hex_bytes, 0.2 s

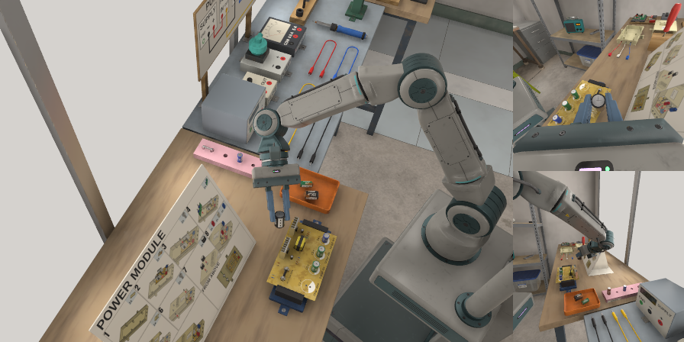R 100 977 562, 12 51 -85, -99 3 -12, 23. Camera 1140, 4 82 58, 100 -5 0

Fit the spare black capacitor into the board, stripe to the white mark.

87E77E90C98B7A86F3FF2
